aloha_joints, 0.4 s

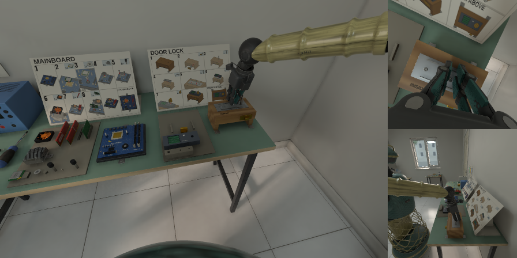R joints 124 27 53 96 113 57 27, 822 -55 915, 22 13 -97, 49 -87 0, 14. Torso joints 488. Camera 132 13 1343, 73 12 -68, 16 -99 0
[2.168, 0.476, 0.929, 1.678, 1.970, 0.994, 0.475, 0.12, 0.488]

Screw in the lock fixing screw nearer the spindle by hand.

[2.029, 0.549, 1.109, 1.616, 2.058, 1.116, -0.346, 0.12, 0.488]
